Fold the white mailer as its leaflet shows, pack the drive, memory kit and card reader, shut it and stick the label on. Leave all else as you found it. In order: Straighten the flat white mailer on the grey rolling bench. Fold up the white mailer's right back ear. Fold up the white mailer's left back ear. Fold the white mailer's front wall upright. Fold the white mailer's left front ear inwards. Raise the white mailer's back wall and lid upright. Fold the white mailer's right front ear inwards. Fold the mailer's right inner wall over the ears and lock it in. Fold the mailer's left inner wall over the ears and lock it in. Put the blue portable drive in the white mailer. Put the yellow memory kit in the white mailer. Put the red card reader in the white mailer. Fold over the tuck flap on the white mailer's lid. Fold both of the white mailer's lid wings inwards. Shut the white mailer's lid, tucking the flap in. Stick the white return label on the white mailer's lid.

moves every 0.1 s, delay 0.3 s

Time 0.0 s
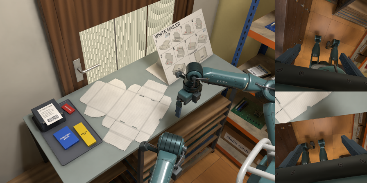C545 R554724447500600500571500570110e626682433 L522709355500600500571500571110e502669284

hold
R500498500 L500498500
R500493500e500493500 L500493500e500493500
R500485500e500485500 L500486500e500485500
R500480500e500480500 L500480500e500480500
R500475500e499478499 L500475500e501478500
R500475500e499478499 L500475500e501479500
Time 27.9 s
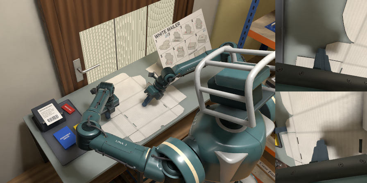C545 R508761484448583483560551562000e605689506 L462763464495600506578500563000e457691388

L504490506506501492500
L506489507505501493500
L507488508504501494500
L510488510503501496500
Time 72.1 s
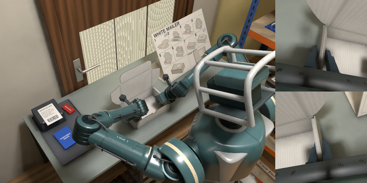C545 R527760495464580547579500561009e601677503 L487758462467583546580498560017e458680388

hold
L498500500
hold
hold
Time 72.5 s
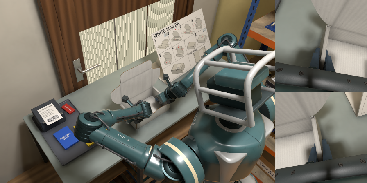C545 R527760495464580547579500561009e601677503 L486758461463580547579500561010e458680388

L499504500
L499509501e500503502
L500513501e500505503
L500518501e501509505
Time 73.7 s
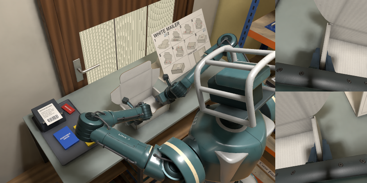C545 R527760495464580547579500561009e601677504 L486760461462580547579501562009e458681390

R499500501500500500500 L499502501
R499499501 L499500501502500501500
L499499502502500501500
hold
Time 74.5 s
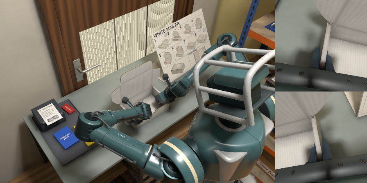C545 R527760496464580547579500561009e601677503 L485760461462580547579501562009e458681389

R501501498
L501501499
hold
hold
R500500500500500499526 L500500500501500500540
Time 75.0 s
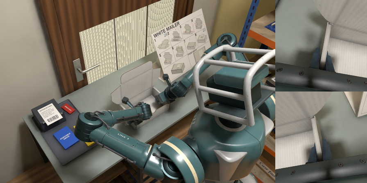C545 R527760495464580547579500561009e601677503 L485760461462580547579501562009e458681389

R500499500 L500500500501500500540
L500501500500499500540
R499498500 L500499500500499501540
R500488500 L500487500501500501540
R500475500 L499473500501500500540e500482492
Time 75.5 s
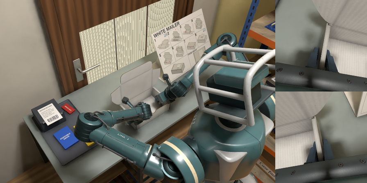C545 R527759495464581547579499561023e601676503 L486760461462580548579500562029e458681389

R502461499499500500500 L495459498499500499540e500472484
R504454498497500499500 L488453495497500498500e498471474
R510461494491499497500 L473468486494499495500e493483463
R517474490485499494500 L457488477491499492500e490495455
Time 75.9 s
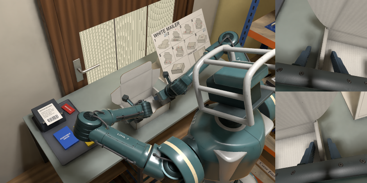C545 R527752495464581547579499561035e605670502 L485752461462579547578500562065e458674385

R519486487483498494500 L450498474489499491500
R520492486483498494500 L449499475489498491500
R521494487482498494500 L447499478489498491500
R520494487482498493500 L447499481490499492500
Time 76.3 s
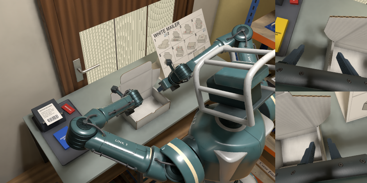C545 R532737492469589533578505562035e617664501 L471740453469587538578500563091e454670366

R521495486482498493500 L446499481489499492500e499503490
R520494486483498494500 L446499481489499491500
R517495490486499495500 L447498482489499491500
R512496492489499496500 L448500482489499492500
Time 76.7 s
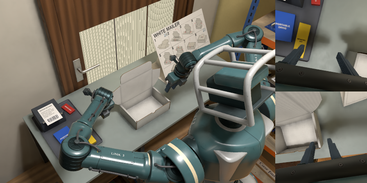C545 R542733486477597507577514562035e626666501 L448740443481596523576499565091e453673357

R506498495494499497500 L451508484490499493500
R502500499 L456517485492499493500
L474525491495499496500e500511516
L490528497
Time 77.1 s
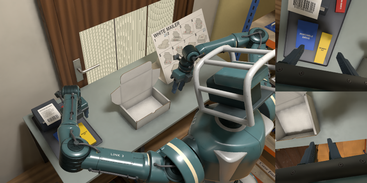C545 R548731482483598488577521560035e630669502 L425739435495600507574499567091e452677362

L498518500
L500506500
hold
hold
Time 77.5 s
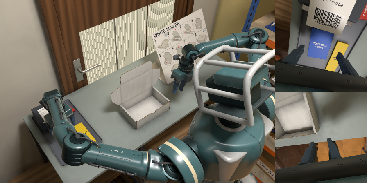C545 R548731482484598487577520560035e630669502 L416750432501600500574499567091e452681367

hold
hold
L499508498500500500497
L499516496
L499521496
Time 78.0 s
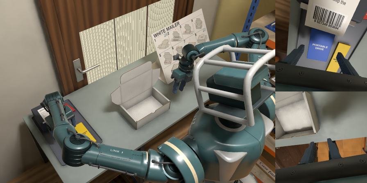C545 R548731482484598487577520560035e630669502 L416750432500600500574500568091e452681367

L500522497
L500518499
L500512500
L500506501
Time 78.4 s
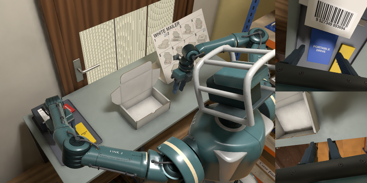C545 R548731481484598487577520560035e630669502 L415757430500600500574500567088e451685366

hold
hold
L500500500500500500484
hold
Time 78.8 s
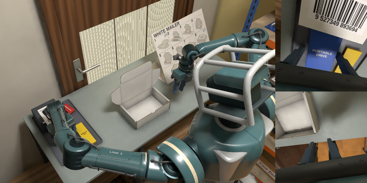C545 R548731482484598487577520560035e630669502 L415762430500600500574500567088e451687367

hold
hold
hold
hold
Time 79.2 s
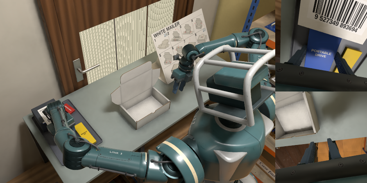C545 R548731482484598487577520560035e630669502 L415762430500600500574500567076e451687367

L500485500
L501469500e501485496
L503454500500501500500e502478495
L509450501e503477494
L526462505e503481491
L544478509500501500500e502486491
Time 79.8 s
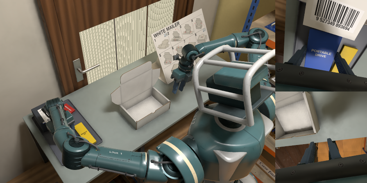C545 R548731482484598487577520560035e630669502 L416753430500600500574500567076e451681365

L553491511e502490494
L555497511500501500500e502492499
L556500511500501499500e502493504
L556500512500501499500e503492510
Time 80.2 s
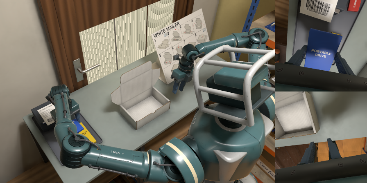C545 R548731482484598487577520560035e630669502 L430739433499600500575500566076e453674361

L556500512500502499500
L556500513
L554500516500501499500
L553500520e509491532
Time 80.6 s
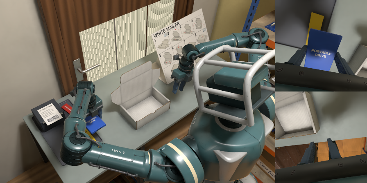C545 R548731481484598487577520560035e630669502 L454739438499600500576500565076e454671365

L550500527500502500500e513490539
L547499532500502500500e517493544
L545500533e520496544
L544500534500501499500e522499543
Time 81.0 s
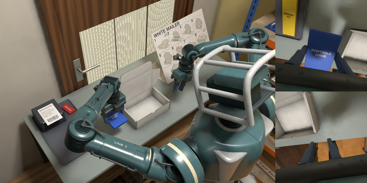C545 R548731482484598487577520560035e630668502 L478739447500600500577500564076e458667379

L542503535500502500500e525502543
L539510535e526506541
L526528524501501500500e517516530
L511544512e507524519
